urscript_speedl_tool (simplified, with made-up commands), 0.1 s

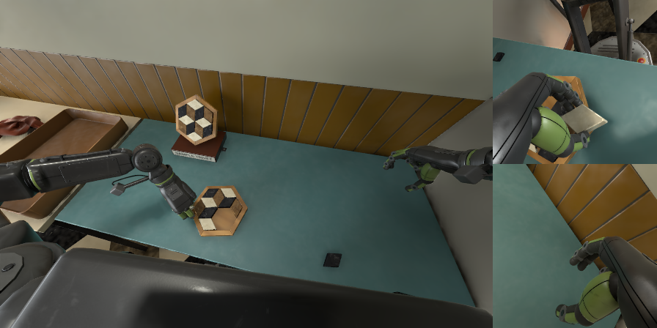R 445 408 249, 0 100 -1, -23 1 97, 61, tips 15 9 124, 24 84 126, 7 85 125, -10 40 66, -21 39 59. L -217 552 210, -6 99 15, -66 -16 74, 35, tips 15 -22 124, 24 -71 126, 7 -72 125, -10 -42 56, -22 -42 51. Base. Head 7 54. Camera 624, 0 81 58, 100 0 0

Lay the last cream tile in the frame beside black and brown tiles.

right: speedl(in_tool([0.000, 0.000, 0.000, 0.00, 0.00, 0.00]), a=5)
right: rq_move(94)
right: set_thumb([0.000, 0.000, 0.000])
right: set_index([0.000, 0.000, 0.000])
right: set_middle([0.000, 0.000, 0.000])
right: set_ring([0.000, 0.000, 0.000])
right: set_little([0.000, 0.000, 0.000])
left: speedl(in_tool([-0.100, -0.085, -0.008, -0.06, -0.12, 0.68]), a=5)
left: rq_move(202)
left: set_thumb([0.000, 0.000, 0.000])
left: set_index([0.000, 0.000, 0.000])
left: set_middle([0.000, 0.000, 0.000])
left: set_ring([0.000, 0.000, 0.000])
left: set_little([0.000, 0.000, 0.000])
set_base([0.000, 0.000, 0.00])
set_head([0.00, 0.00])
